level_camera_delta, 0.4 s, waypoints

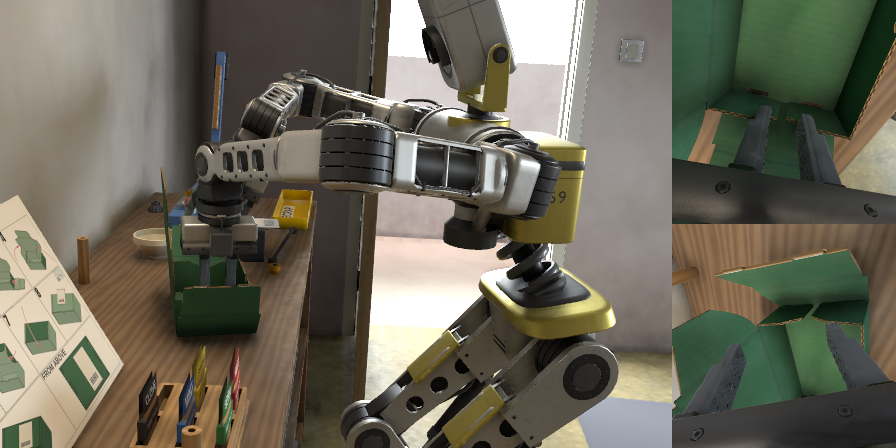R -205 373 1339, -41 90 -14, 87 43 22, 73. L -162 428 1145, -2 100 3, 97 1 25, 24. Base. Camera 1203, 1 26 97, 100 -5 0

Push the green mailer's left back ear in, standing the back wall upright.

R499495501500500500500 L501514499500501498502 B500500500
